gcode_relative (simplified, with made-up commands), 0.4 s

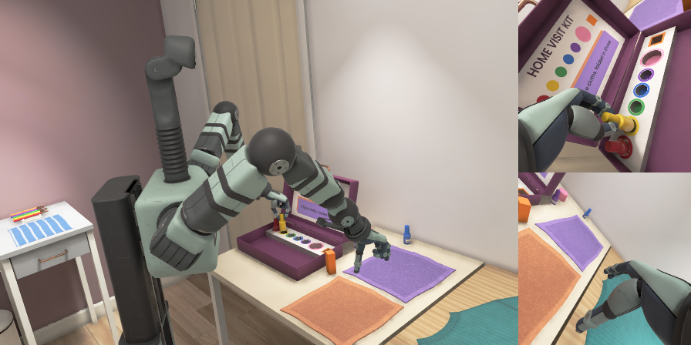R 521 -76 199, -1 0 -100, 86 51 -1, 81, tips 13 -11 103, 20 89 104, 5 90 105, -9 34 56. L 334 521 95, 2 -3 -100, -99 -10 -1, 9, tips 13 -27 104, 20 -50 106, 6 -48 105, -9 -36 47. Base. Camera 256 -1077 798, 1 95 -30, 99 -4 -11

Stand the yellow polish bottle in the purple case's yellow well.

T2 G91 G1 X0.6 Y0.2 Z-2.1 A1.1 B0.2 C0.0 S0.0
